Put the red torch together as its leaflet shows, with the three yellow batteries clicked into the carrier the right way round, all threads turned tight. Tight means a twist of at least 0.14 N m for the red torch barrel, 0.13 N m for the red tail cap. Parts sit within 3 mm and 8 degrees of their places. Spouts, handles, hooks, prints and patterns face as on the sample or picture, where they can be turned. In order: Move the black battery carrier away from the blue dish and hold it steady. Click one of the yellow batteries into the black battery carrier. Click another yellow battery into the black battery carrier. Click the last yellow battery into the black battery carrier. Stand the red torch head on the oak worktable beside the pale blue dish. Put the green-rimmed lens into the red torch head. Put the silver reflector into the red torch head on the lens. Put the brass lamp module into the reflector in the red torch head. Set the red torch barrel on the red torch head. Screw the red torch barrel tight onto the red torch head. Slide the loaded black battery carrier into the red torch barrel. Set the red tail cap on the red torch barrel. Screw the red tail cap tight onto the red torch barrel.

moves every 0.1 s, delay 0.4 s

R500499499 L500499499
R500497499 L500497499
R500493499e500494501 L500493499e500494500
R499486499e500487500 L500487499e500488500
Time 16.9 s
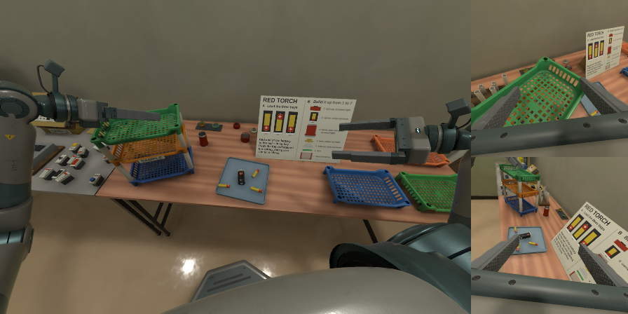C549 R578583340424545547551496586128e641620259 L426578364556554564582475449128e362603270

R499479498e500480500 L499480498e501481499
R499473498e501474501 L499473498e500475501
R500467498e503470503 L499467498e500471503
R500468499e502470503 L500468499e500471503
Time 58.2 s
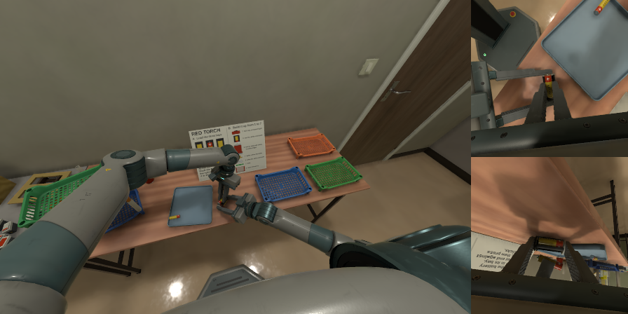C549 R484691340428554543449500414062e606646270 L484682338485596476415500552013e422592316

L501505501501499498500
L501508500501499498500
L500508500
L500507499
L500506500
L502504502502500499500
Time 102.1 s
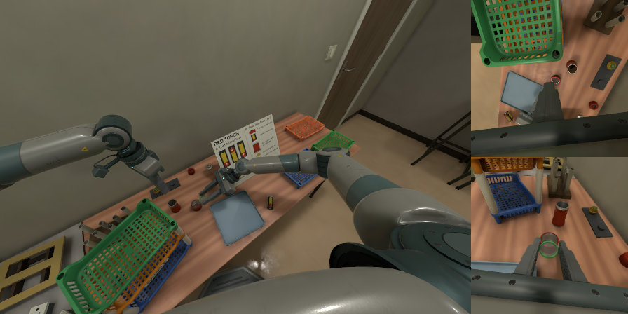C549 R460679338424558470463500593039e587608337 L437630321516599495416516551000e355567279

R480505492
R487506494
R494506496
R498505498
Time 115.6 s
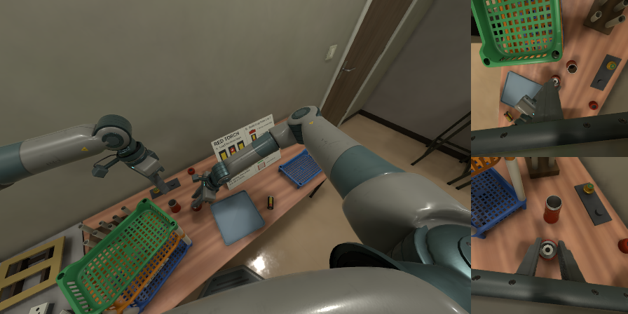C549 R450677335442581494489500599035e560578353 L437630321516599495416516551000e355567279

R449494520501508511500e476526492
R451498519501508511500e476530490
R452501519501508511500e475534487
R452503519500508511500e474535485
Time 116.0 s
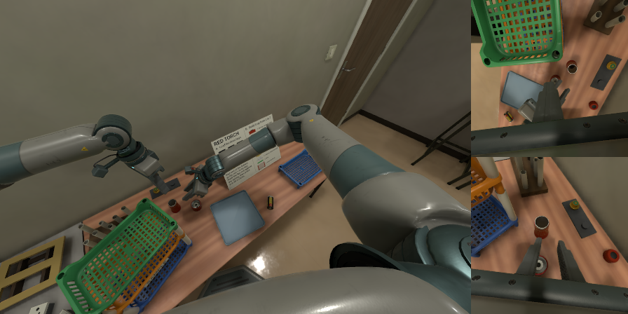C549 R437669341436577499496499600035e555580353 L437630321516599495416516551000e355567279

R452507519500507511500e470537482
R452511519500507511500
R458514517501507509500
R469516513501506507500
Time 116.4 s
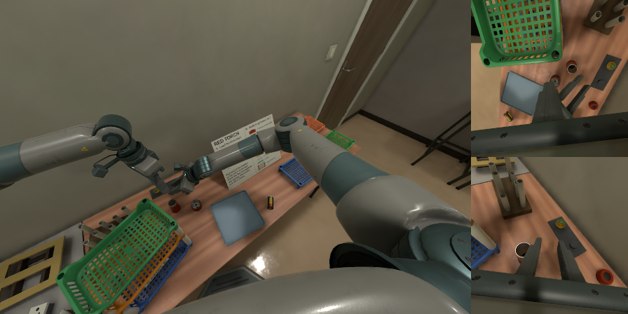C549 R420669347427568505505499600035e547590349 L437630321516599495416516551000e356566279

R480514508501504505500
R489510505
R495506502500501502500
hold
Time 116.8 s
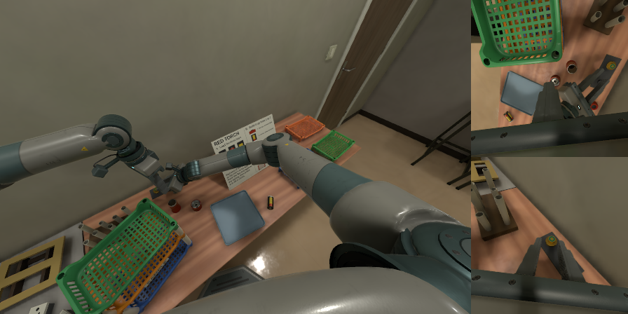C549 R405674353421560510513500599035e537601342 L438630321516599495416516551000e356566279

hold
hold
hold
hold
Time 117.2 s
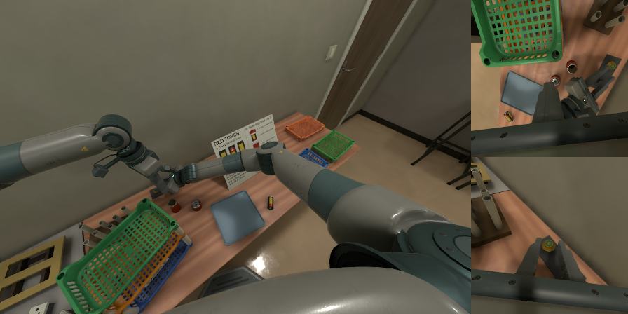C549 R402677355419558512515500599035e534605340 L438630321516599495416516551000e356566279

hold
hold
R502498498
hold
hold
R501499499
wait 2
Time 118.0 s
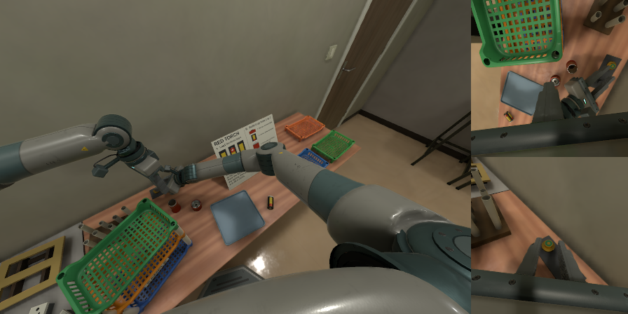C549 R402677355419558512515500599035e535605339 L438630321516599495416516551000e356566279

R496504500501500501500
R490509501
R486513501
R486514502
R487513502
R489512501
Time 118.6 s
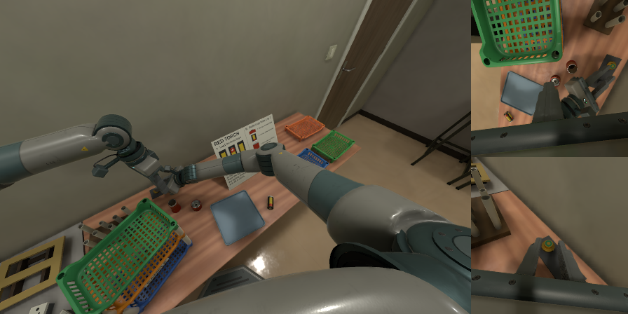C549 R400678355419557512515500599035e533606338 L437630321516599495416516551000e356566279

R491508501
R495505500
R498502500
R500500499
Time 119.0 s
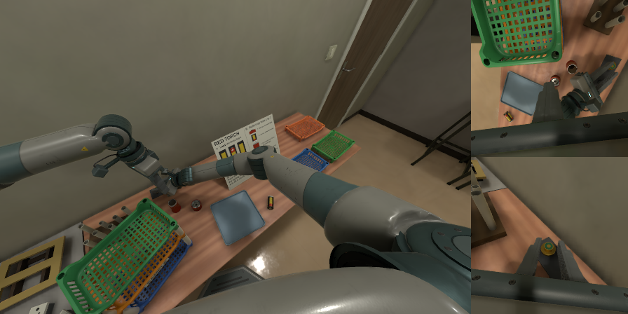C549 R395683356419557512515500599035e525606336 L438630321516599495416516551000e356566279

hold
hold
hold
R501499498500500500465
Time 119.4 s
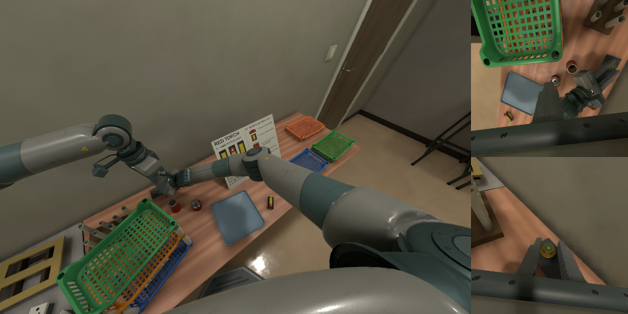C549 R393685356419557512515500599035e522606334 L438630321516599495416516551000e356566279

hold
hold
hold
R502494499
R503485498
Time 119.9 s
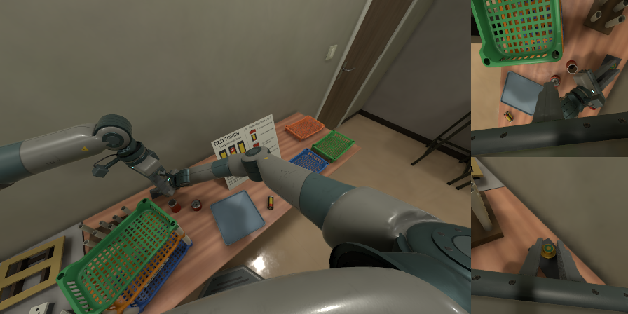C549 R393685356419557512515500599021e522606334 L438630321516599495416516551000e356566279

R510479497e515494510
R522480495e529498512
R537484493500500501500e544505512
R550488490
R559489488
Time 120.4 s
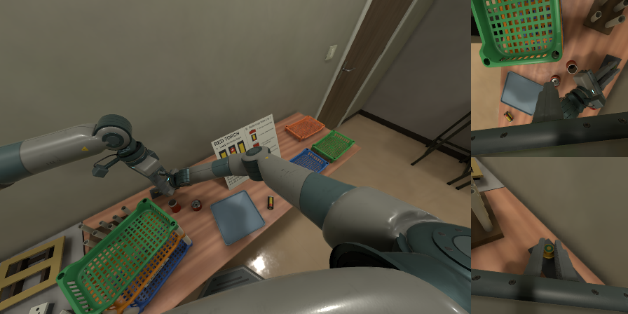C549 R393683356419557512515500599020e524605336 L438630321516599495416516551000e356566279

R563490487
R564490486
R564490485
R563490484e567509490
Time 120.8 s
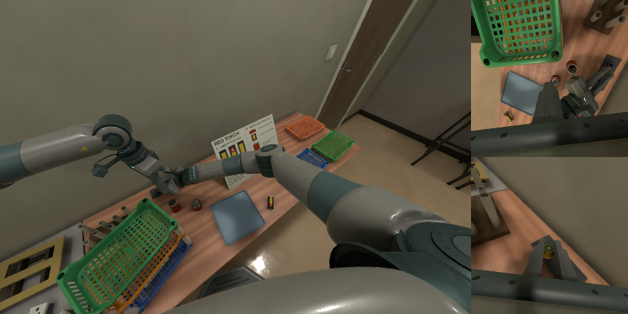C549 R406678354419557513515499599020e543609339 L438630321516599495416516551000e356566279

R563490483e566509485
R563490482e565507482
R562490480e564506478
R558492477e559505477
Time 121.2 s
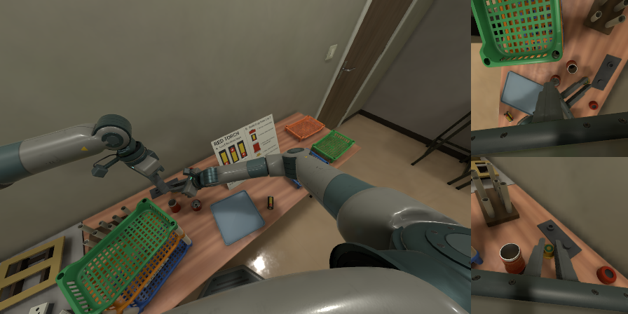C549 R430674349419557513515499599020e567612338 L437630321516599495416516551000e355566279

R552493474499500500500e552504476
R540498474e541509475
R525504476e526515474
R513508480e513519476
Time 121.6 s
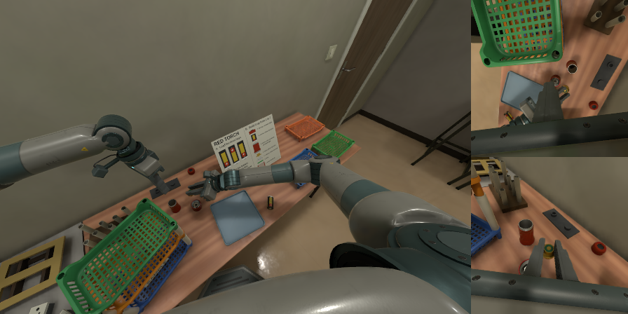C549 R449672344419557513515499599020e589616330 L437630321516599495416516551000e355567279

R505508486e505517481
R502506492e501511488
hold
hold
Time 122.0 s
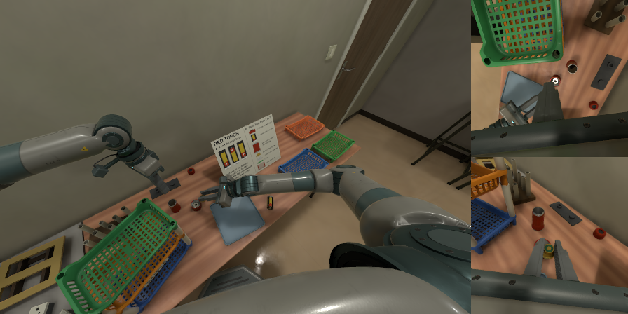C549 R461672336419557512515500599020e600620322 L437630321516599495416516551000e355567279

hold
hold
hold
hold
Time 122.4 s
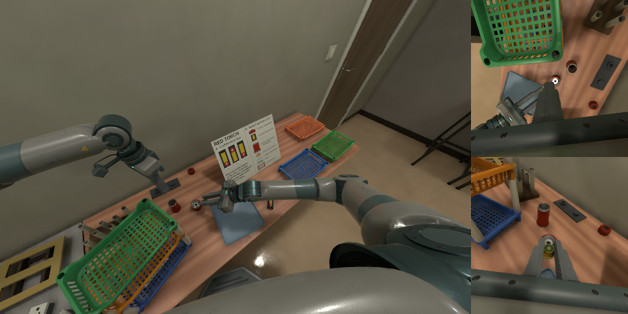C549 R462674333419557512515500599020e601623318 L437630321516599495416516551000e355567279

R499499499
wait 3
R490501501
R480502503
R470503504
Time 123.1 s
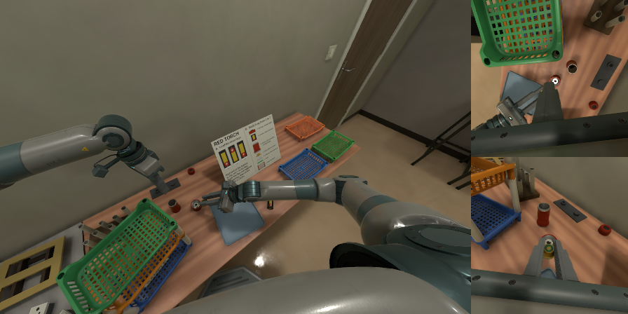C549 R462674333419557512515500599020e601623318 L437630321516599495416516551000e355567279

R468504504
R476508503
R486512502
R495514500
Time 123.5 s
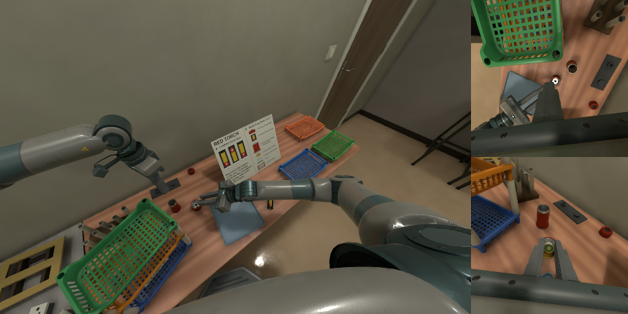C549 R456675334419557512515500599020e595625319 L437630321516599495416516551000e355567279

R499515499
R501513499
R501510499
hold
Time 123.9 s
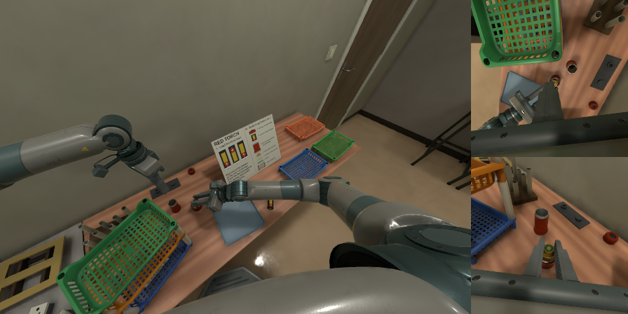C549 R450678335419557512515500599020e589628319 L437630321516599495416516551000e355567279

hold
R501500499
Re499496506
hold
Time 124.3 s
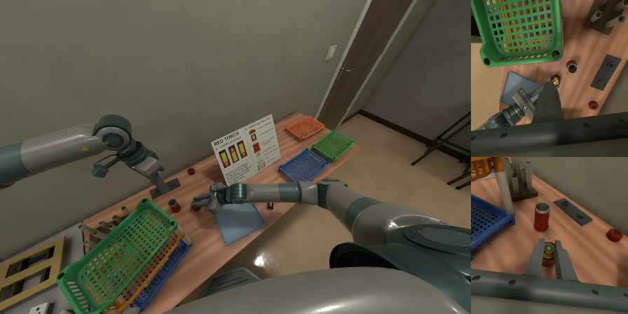C549 R450683335419557512515500599020e588630318 L437630321516599495416516551000e355567279

hold
hold
hold
R500499499500499500511
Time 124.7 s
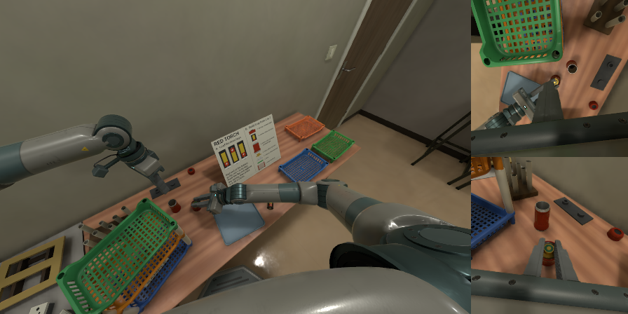C549 R450683335419557512515500599020e588629319 L437630321516599495416516551000e355567279

hold
hold
hold
R502495499
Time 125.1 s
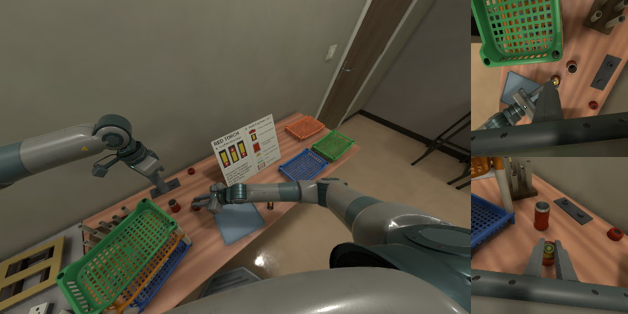C549 R450683335419557512515500599031e588628319 L437630321516599495416516551000e355566279

R505487498
R503479497
R496475495
R484474492500500500522
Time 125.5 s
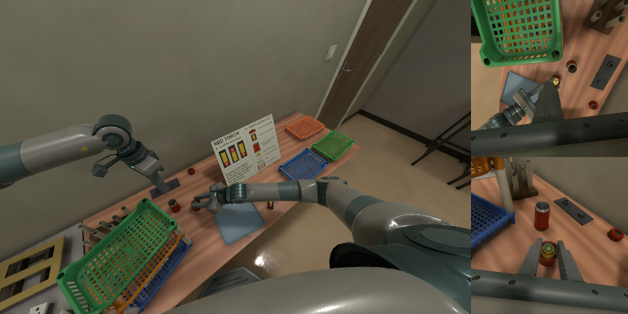C549 R450682335419557512514500599031e588628320 L437630321516599495416516551000e355566279

R473476489
R470480488
R474486490
R482490493
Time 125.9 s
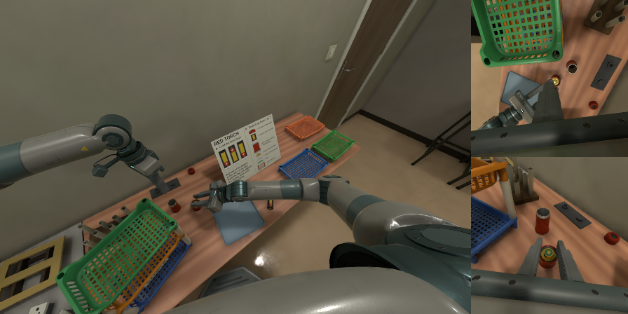C549 R449675334419557512514500599049e588627321 L437630321516599495416516551000e355566279

R489494495
R494496496
hold
hold
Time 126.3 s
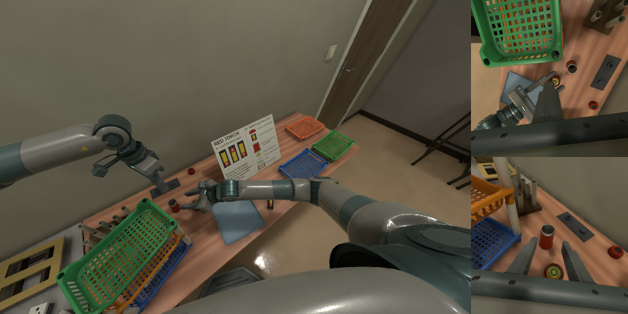C549 R440670331419558512514500599053e580630321 L437630321516599495416516551000e356566279

hold
R494504500e493500501
R488510501e486502500
R482515502501501500500e481505499
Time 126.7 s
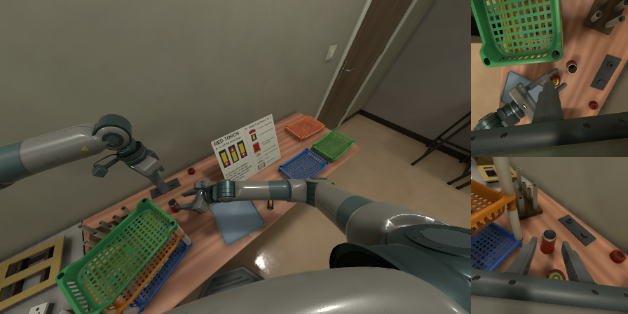C549 R438669330419557512515500599053e578630321 L437630321516599495416516551000e355566279

R481516502e479506498
R482515502
R483513502
R485513502
R486513502
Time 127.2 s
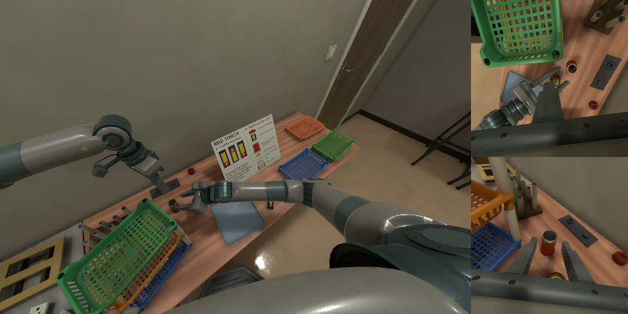C549 R434673331419557512515500599053e572632320 L437630321516599495416516551000e355567279

R487512502
R487510501
R490508501
R494506500
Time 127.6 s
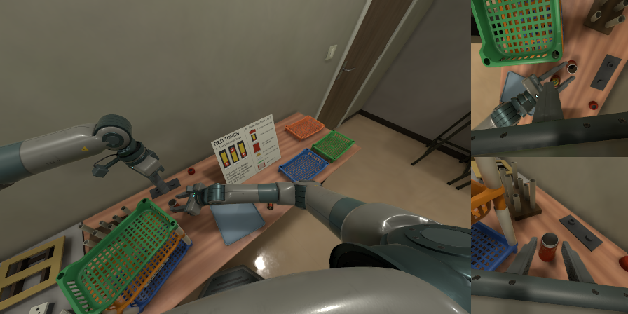C549 R428678332419557513515500599053e566634319 L437630321516599495416516551000e355567279

hold
hold
hold
hold
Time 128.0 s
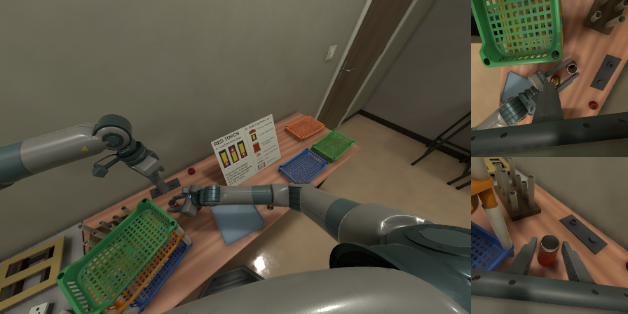C549 R423682332419557513515500599053e562635318 L437630321516599495416516551000e356567279

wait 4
R501499500500500500460
R501499500500500500460
R501499500500500500461
hold
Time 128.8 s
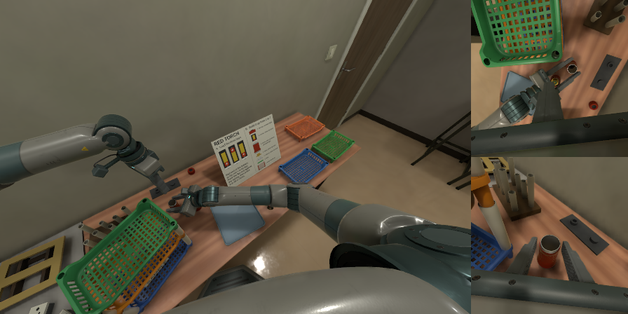C549 R423682332419557513515500599053e562635318 L437630321516599495416516551000e356567279

R501493499
R502484499
R505471500
R511461502e511484516
R522457507e523479520 L502504500499495498540
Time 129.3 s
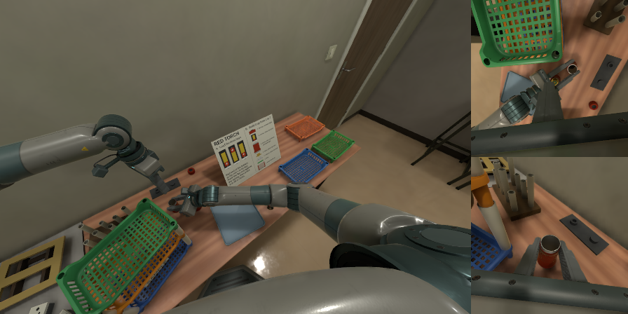C549 R423682333419558513515500599039e562635318 L437630321516599495416516551000e355567279

R537460512500499501500e537475521 L502513503496485494540
R551470516e550474518 L503522506493475490540
R559480519e558472514 L503528509490468487540
R561490519e559472509 L504531509487465486540
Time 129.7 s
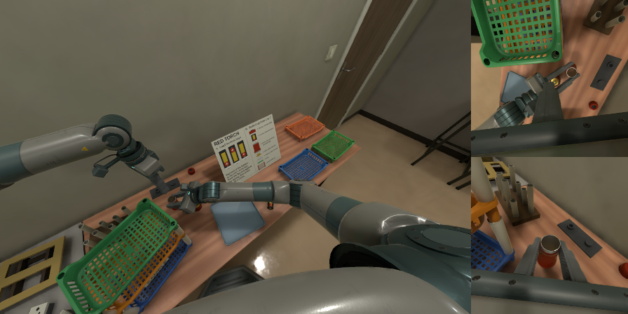C549 R427669334419558513516500599039e565631322 L437631321517598494414518548000e355567279

R560499519e557472504 L503532510485464486540
R552507516 L503532509483465486522
R538513512 L503532510482465486500
R524515507 L502533510480466487500
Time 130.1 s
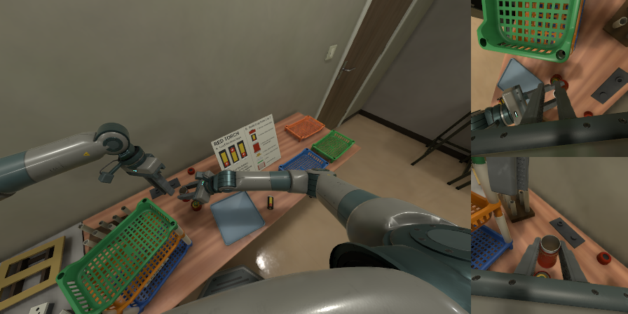C549 R444663340419557512515500599039e584622327 L438639324532594492407533517040e353574273

R513513504 L502533510478467487500
R506508502 L502532510477469487500
R503504500 L502532510475470487500
L502532510474471487500
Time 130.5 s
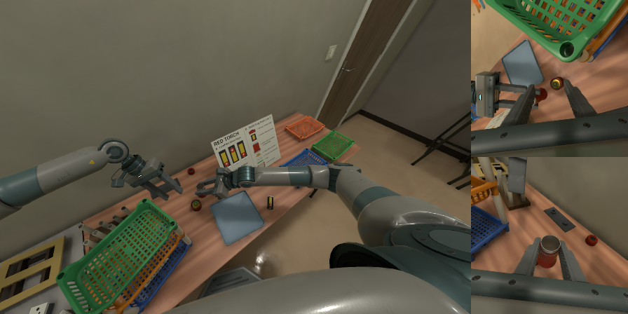C549 R459667345419557512515500599039e597617326 L439652328553584489419547465062e352584268

L502532510472472487500
L502532510471474488500
L502532510470475488500
L502530509471478489500
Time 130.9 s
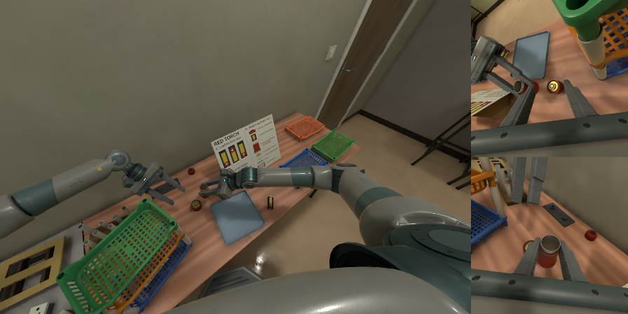C549 R460669345419557512515500599039e598617326 L439662331568572487442542430062e356593266

L501528508474482490500
L501522506479487493500
L501515503486492495500
L501508502492495498500
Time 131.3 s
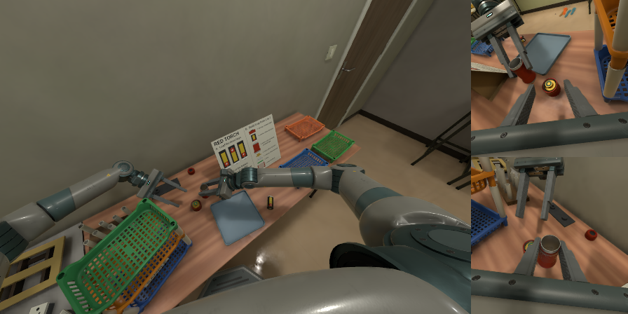C549 R460669345419557512515500599039e598617326 L440674335582556487472519406062e362604268

hold
L501500499499499500500
hold
L501499499
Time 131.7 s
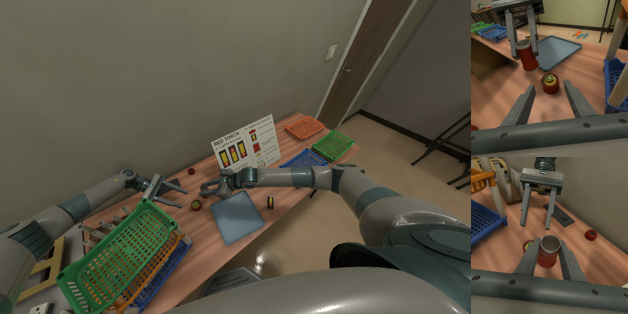C549 R460669345419557512515500599039e598617326 L440680337587547487484501401062e368610270

hold
L502500499
L507505498
L514511496
L519516495e510508505
L521516495
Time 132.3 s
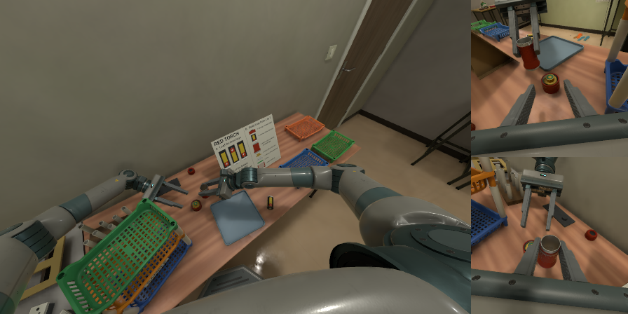C549 R460669345419557512515500599039e598617326 L440680337587547487485500401062e369610270

L521514496
L520513496
L518512496
L516511496
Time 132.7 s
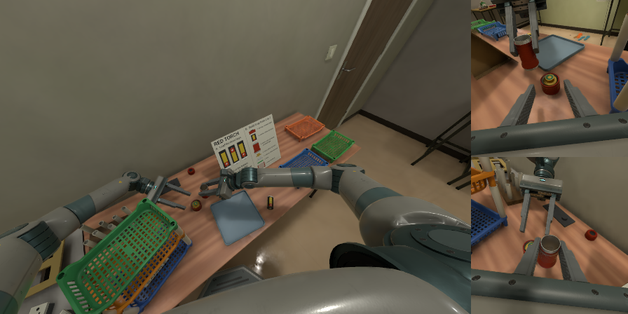C549 R460669345419557512515500599039e598617326 L444684336587547487485500401062e371612271

L513508497
L510506498
hold
hold
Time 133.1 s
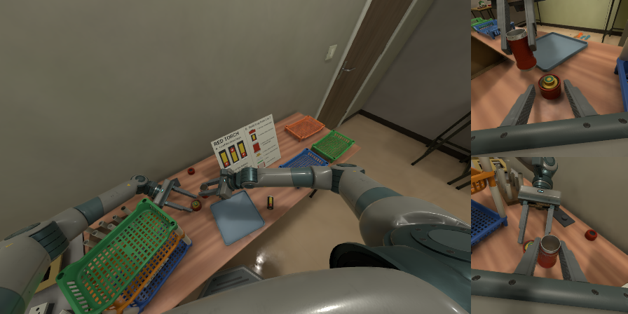C549 R460669345419557512515500599039e598617326 L451689335587547487485500401062e374615272

hold
L501499499501500500460
L501499499501500500460
L500499499500500500460
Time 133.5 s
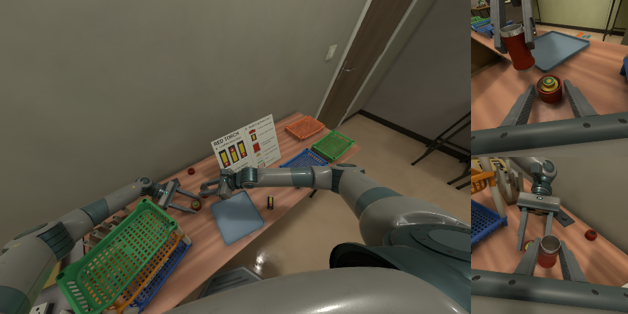C549 R460669345419557512515500599039e598617326 L454691335587547487485500401062e375617272

L500499499500500500490
L500499499500500500490
L500499499500500500490
hold
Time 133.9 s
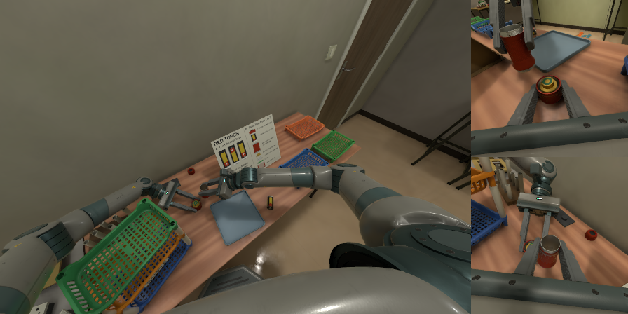C549 R460669345419557512515500599039e598617326 L454691335587547487485500401048e375617272

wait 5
L500499499
hold
hold
R493500494
R485501488
R478502481
R474502479e476518495
R476503479
R479504482 L500499499
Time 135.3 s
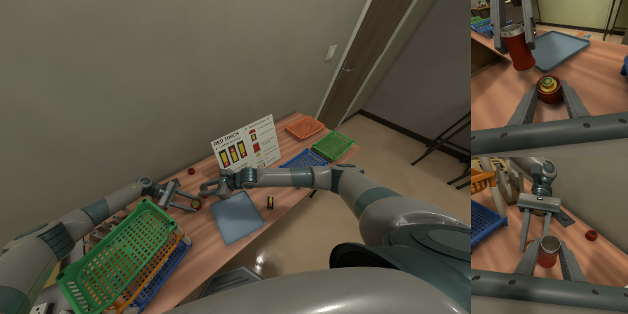C549 R458669344419557512515500599039e596618325 L454691335587547487485500401048e375617272

R486508487499500500500
R493510494
R498510497
R500508499
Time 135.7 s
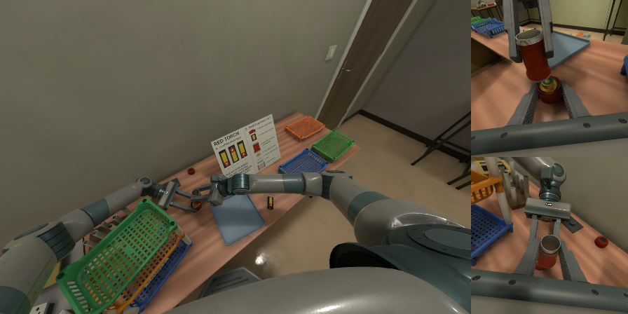C549 R449671337419557512515500599039e589625323 L454691335587547487485500401048e375617272

R501505499
hold
L500499499
hold
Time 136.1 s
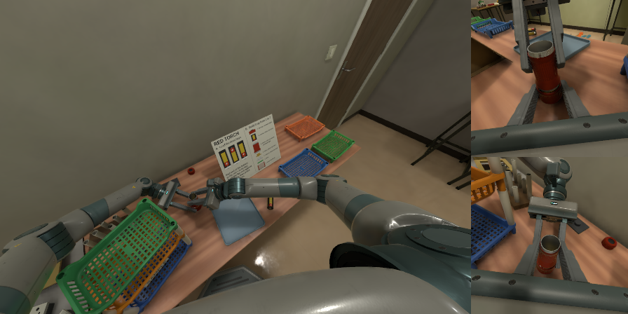C549 R448674336419557512515501599039e587627321 L454691335587547487485500401048e375617272

hold
R501500499500500500511
hold
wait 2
R504495499
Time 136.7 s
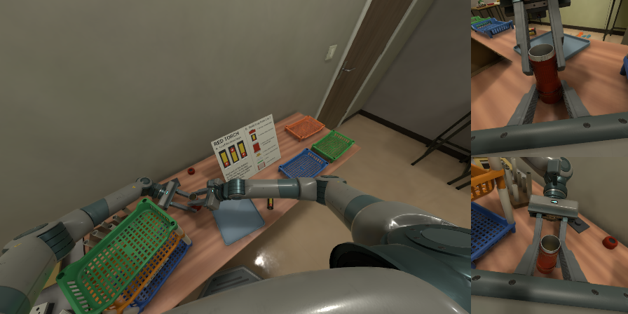C549 R448675336419557512515500599049e587627321 L454691335587547487485500401048e375617272

R510488498
R516480497
R520476496
R520474496503497498500
R518477496509493493500e511473520
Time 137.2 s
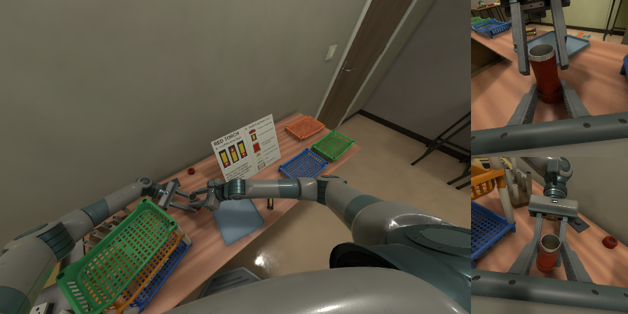C549 R449674336419557512515500599050e588627321 L454691334587547487485500401048e375617272

R512481497515486489500e499466531
R505488498521480484500e485460539
R500494499524476481504e473457543
R497497500526473480500
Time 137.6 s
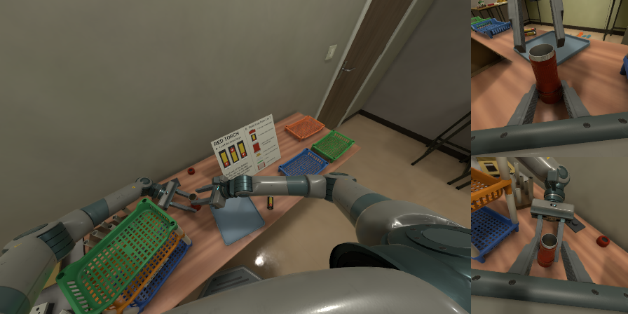C549 R455666335420559512512496599050e594622323 L453691335587547487485500401048e375617272

R497499500525471480500
R497499500523469480500
R497499500521468480500
R498499500520467480500
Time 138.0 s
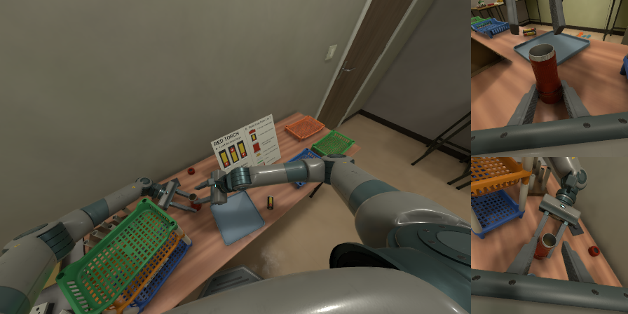C549 R456663335430571510483470594054e587608336 L454691334587547487485500401048e375617272

R498499500519466480500e451444527
R498499500517465480500
R498499500515464481500
R498499500513463481500
